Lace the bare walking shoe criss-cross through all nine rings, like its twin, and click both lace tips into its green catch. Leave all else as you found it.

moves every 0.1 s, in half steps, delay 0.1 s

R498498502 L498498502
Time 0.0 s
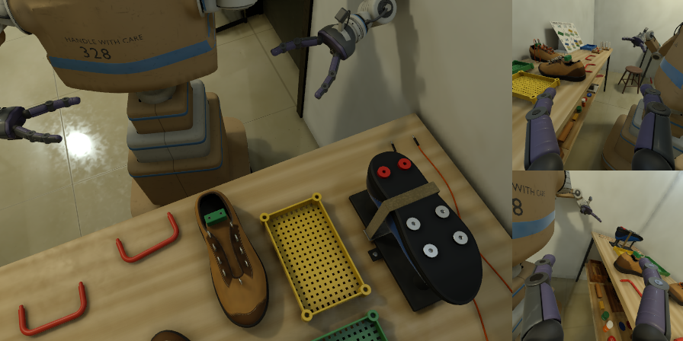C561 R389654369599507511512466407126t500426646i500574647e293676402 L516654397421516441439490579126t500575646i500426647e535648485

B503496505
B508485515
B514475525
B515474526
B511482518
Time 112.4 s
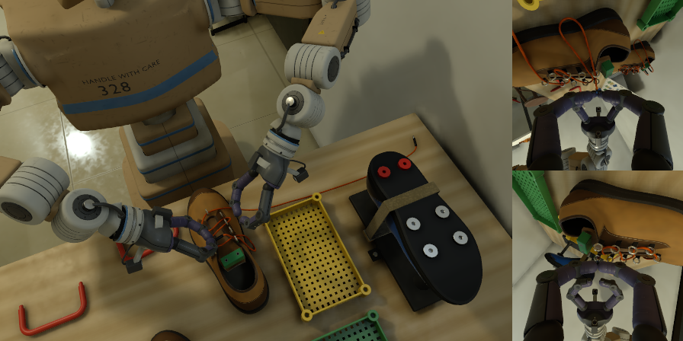C561 R470660303576564504456547577000t500492630i500508631e364617322 L482656312451559436545454424013t500515630i500485631e536616410

R474464508500494486500e462500495 L452462499504494482500
R486480504500496492500 L448470493504492478500
L458478493504492482500
L478488498
hold
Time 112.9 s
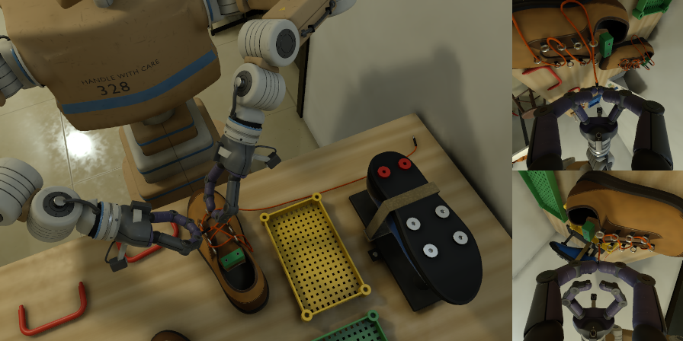C561 R467656304580559506457550575000t500492630i500508631e358617321 L472650310463566435543450425013t500515630i500485631e526606404

hold
hold
L498498502
hold
hold
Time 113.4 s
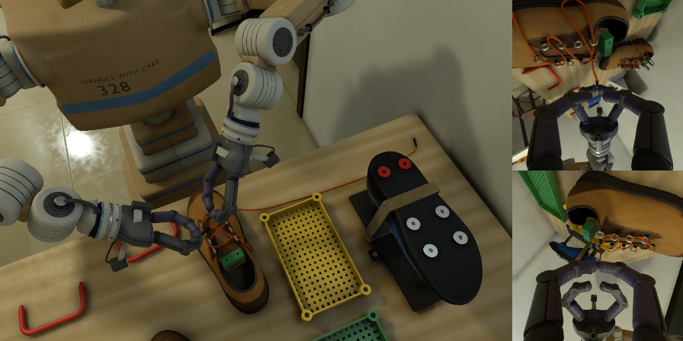C561 R467656304580560506457550575000t500492630i500508631e358617321 L472650310463566435543450425013t500515630i500485631e526606404

hold
hold
hold
hold
hold
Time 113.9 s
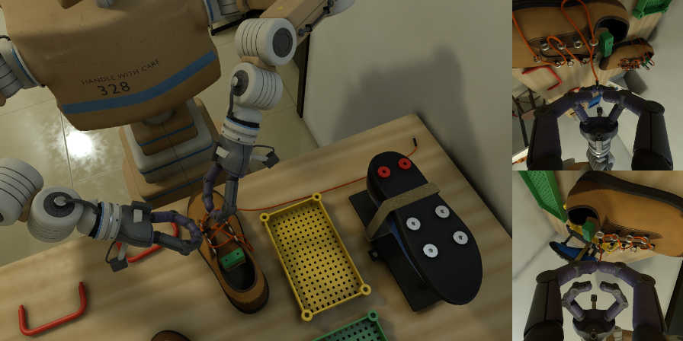C561 R467656304580560506457550575000t500492630i500508631e358617321 L472650310463566435543450425013t500515630i500485631e526606404

hold
hold
hold
hold
hold
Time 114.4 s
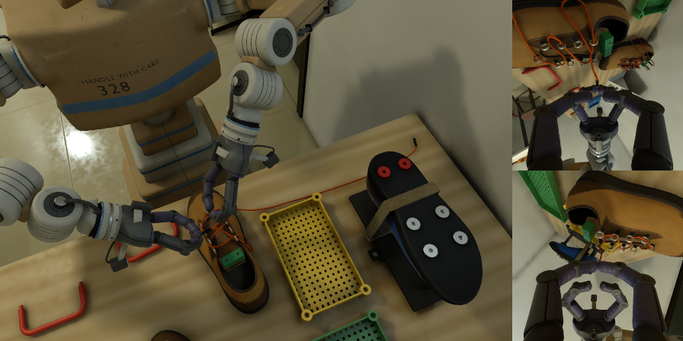C561 R467656304580560506457550575000t500492630i500508631e358617321 L472650310463566435543450425013t500515630i500485631e526606404

hold
L496508494498502502500
L494520486496504504500
L492524482496504504500
L494522484496504504500
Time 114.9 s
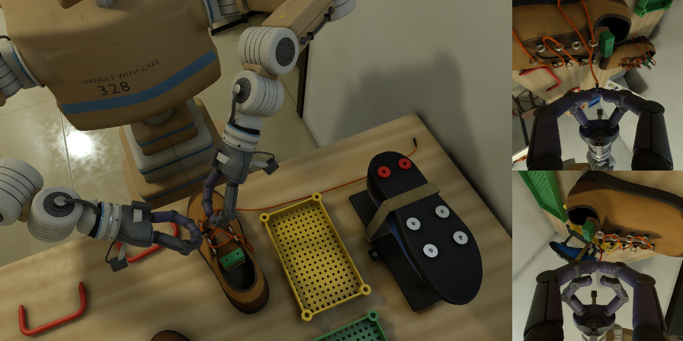C561 R467656304580560506457550575000t500492630i500508631e358617321 L471654307460564435543450425013t500515630i500485631e526609402

L494514488498502502500
L494508492
hold
hold
hold
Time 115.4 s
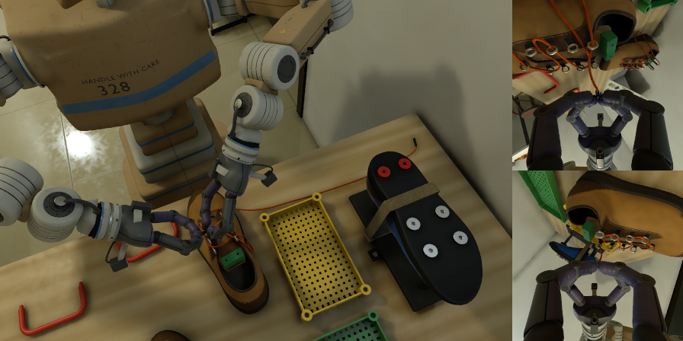C561 R467656304580560506457550575000t500492630i500508631e358617321 L470656305459564435542450425013t500515630i500485631e526611401

hold
hold
L500498504
hold
hold
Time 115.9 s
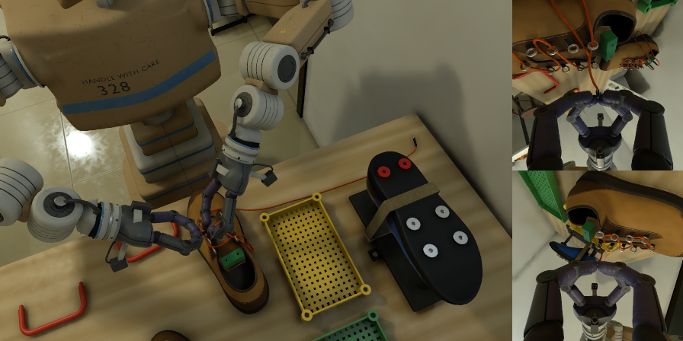C561 R467656304580560506457550575000t500492630i500508631e358617321 L470656306459563434542450425013t500515630i500485631e526611401

hold
hold
hold
hold
hold
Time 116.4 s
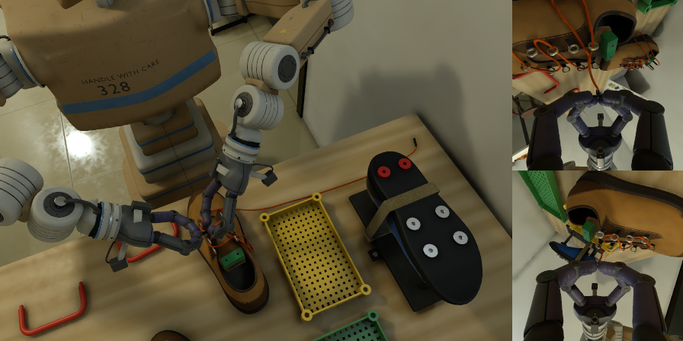C561 R467656304580560506457550575000t500492630i500508631e358617321 L470656306459563435542450425013t500515630i500485631e526611401

hold
hold
hold
hold
hold
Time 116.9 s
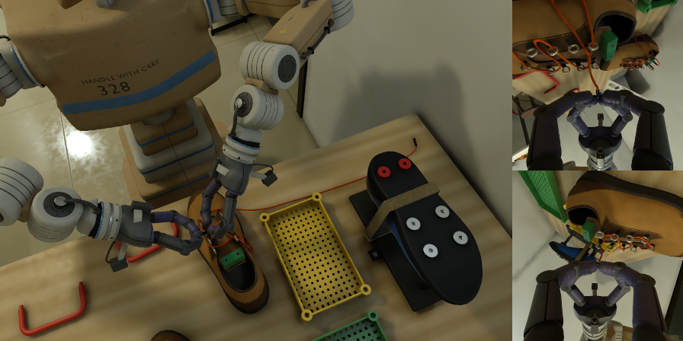C561 R467656304580560506457550575000t500492630i500508631e358617321 L470656306459563435542450425013t500515630i500485631e526611401

hold
hold
L500498500498502504500
L500500500496504506500
hold
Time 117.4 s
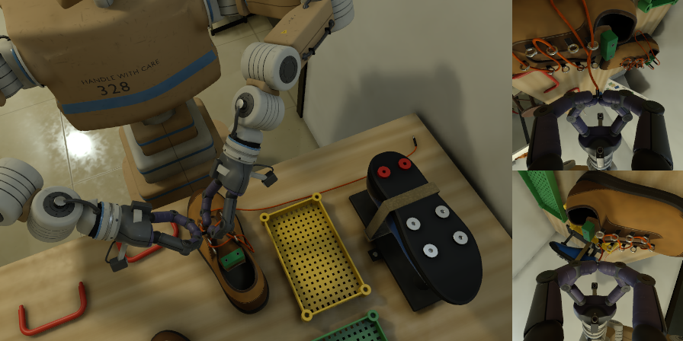C561 R467656304580560506457550575000t500492630i500508631e358617321 L470656305457562434543450425013t500515630i500485631e527613401

L500498502
hold
hold
hold
hold
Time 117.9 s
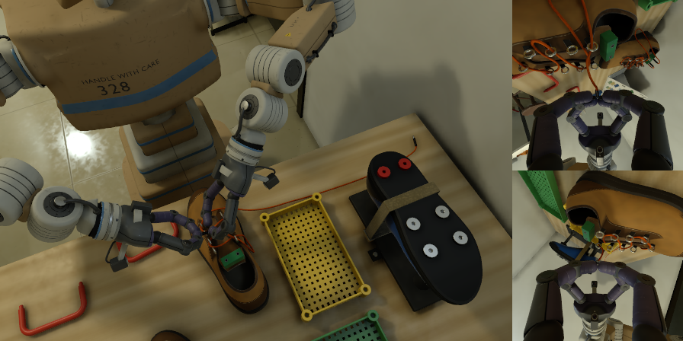C561 R467656304580560506457550575000t500492630i500508631e358617321 L470656305456561434542450425013t500515630i500485631e527613401

hold
hold
hold
hold
hold
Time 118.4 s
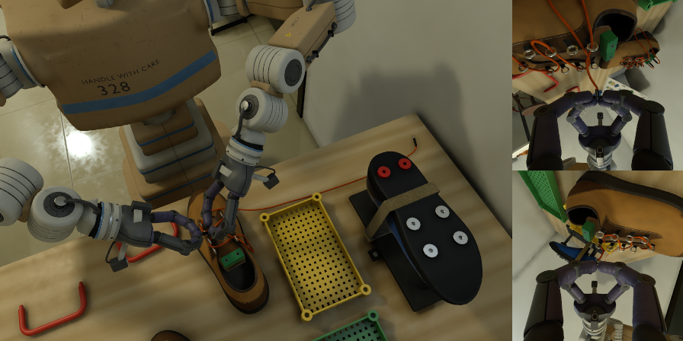C561 R467656304580560506457550575000t500492630i500508631e358617321 L470656305456561434542450425013t500515630i500485631e527613401

hold
hold
hold
L498500502500500502500
L498502502
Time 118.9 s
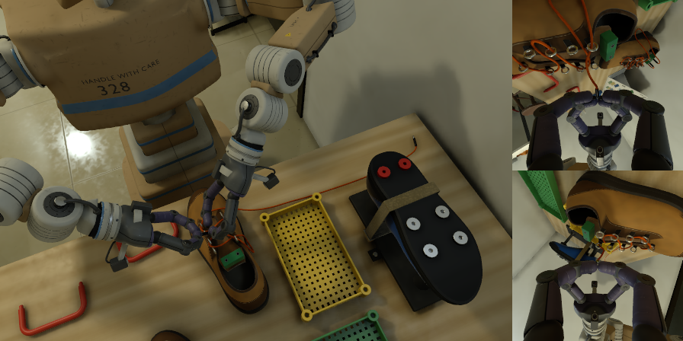C561 R467656304580560506457550575000t500492630i500508631e358617321 L470656305456561434543450425013t500515630i500485631e527613401

L500502502
hold
hold
hold
hold
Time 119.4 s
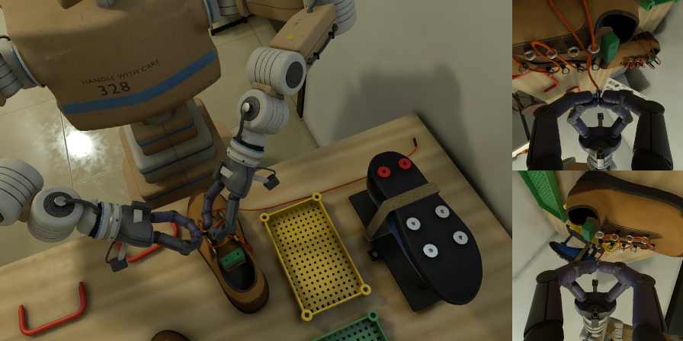C561 R467656304580560506457550575000t500492630i500508631e358617321 L470657305456561434543450425013t500515630i500485631e528614401

hold
hold
hold
hold
hold
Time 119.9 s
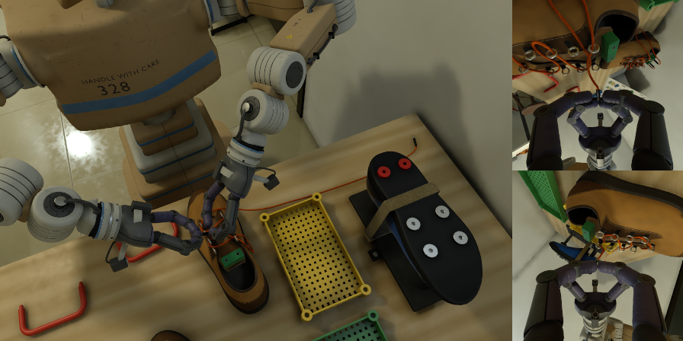C561 R467656304580560506457550575000t500492630i500508631e358617321 L470657305456561434543450425013t500515630i500485631e528614401

hold
hold
L498500500496506510500e510514504
L498500500490512520500
L500502500486514524500
L498502500484516524500
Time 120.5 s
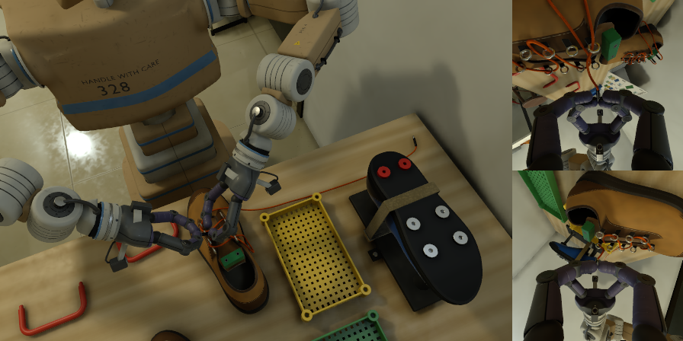C561 R467656304580560506457550575000t500492630i500508631e358617321 L470657305445552434543451425013t500515630i500485631e532619403

L498502498484516524500
L500502498486516524500
hold
L500498502496504506500
R498496504
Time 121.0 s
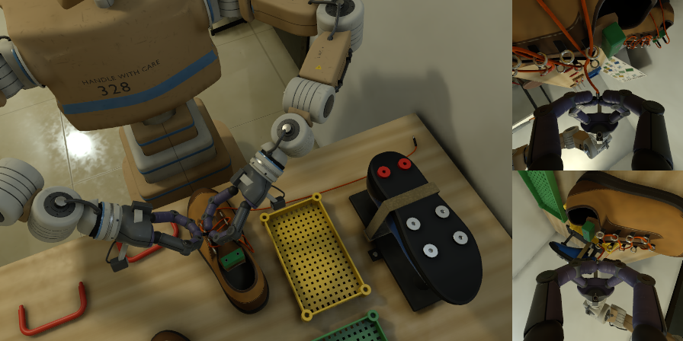C561 R467656304580560506457550575000t500492630i500508631e358617321 L470658304432537437543450425013t500515630i500485631e535629404

hold
hold
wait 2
Lt500495500i500506500
hold
Lt500496500i500506500
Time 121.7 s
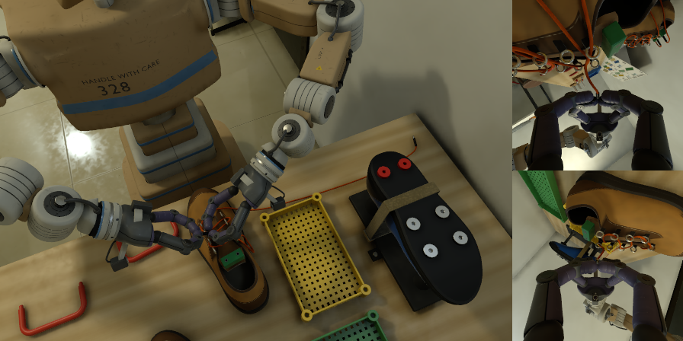C561 R467656304580560506457550575000t500492630i500508631e358617321 L470658304432537437543450425004t500510630i500490631e535629404

Lt500497500i500506499
Lt500497500i500505499
Lt500500499i500502498
Lt500497497i500507495
Lt500495495i500511492
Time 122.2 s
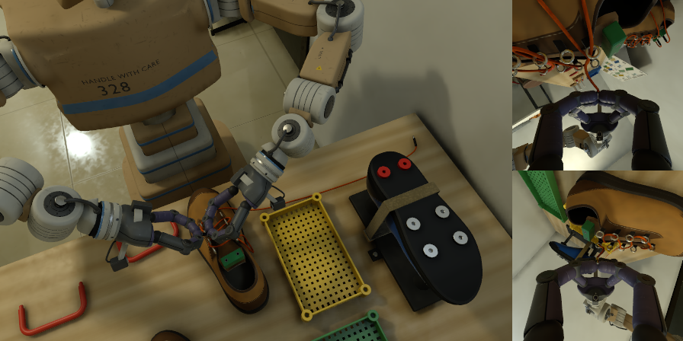C561 R467656304580560506457550575000t500492630i500508631e358617321 L470658304432537437543450425000t500509630i500493631e535629404

Lt500494496
Li500511494
Lt500495497i500509495
hold
hold
Rt500503498i500494497
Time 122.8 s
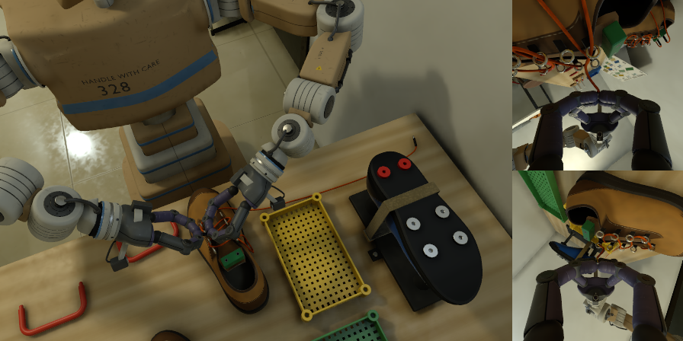C561 R467656304580560506457550575000t500491630i500508631e358617321 L470658304432537437543450425000t500509630i500493631e535629404

Rt500501500i500499500
Rt500498500i500502500
Rt500496500i500504500
Rt500493500i500507500
Rt500496500
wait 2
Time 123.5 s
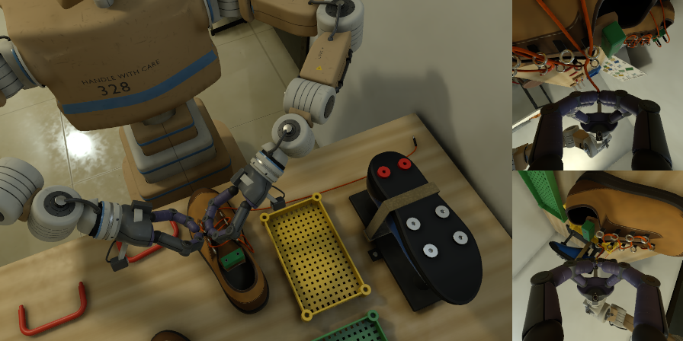C561 R467656304580560506457550575012t500485630i500514631e358617321 L470658304432537437543450425000t500509630i500493631e535629404

R492494500 L500492506500498498500
R480486498 L508476514502496494500
R466478499502502500500 L514458516502492488500
R458478499506508500500 L512450506504486478500
R456480499512514502500 L508450494508482470500
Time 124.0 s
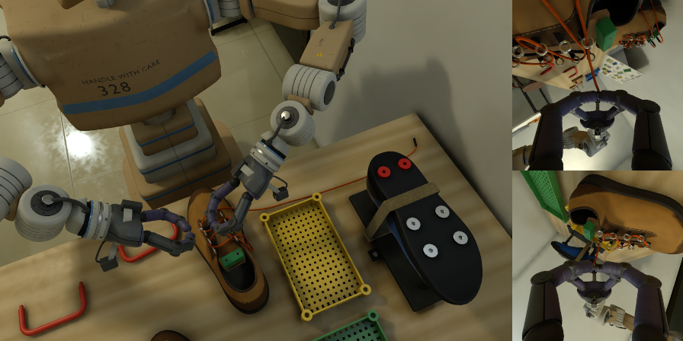C561 R462653303580559505459549577013t500485630i500515631e352616321 L472651306439543433543448427000t500509630i500493631e535622406

R458484501518522504500 L504452488509480466500t500494496i500511494
R458486501520526504500 L506452486507478466500t500492495i500513492
R458488503522530504500 L508444488507478466500t500491494i500515490
R458488503522530504500 L512438492503480468500t500490493i500516488
R456488503524530506500 L518426496492484472500t500489492i500518487
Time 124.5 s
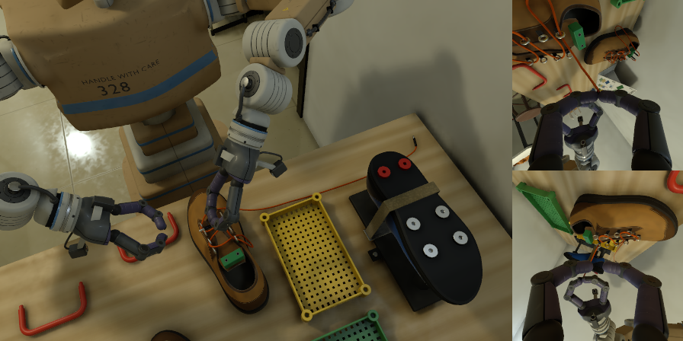C561 R451650303579562497478533592013t500485630i500515631e343615322 L475639302467561428540440430000t500509630i500493631e522602403

R458486503522528506500 L526418500482490476500
R460486503522528506500 L534406503474496478500t500492495i500513492e494462530
R460488503522528506500 L540404505468500481500t500495497i500509495e507470536
R460488503522530504500 L548410505466500483500
R458486503522530504500 L560430507474494482500i500510494
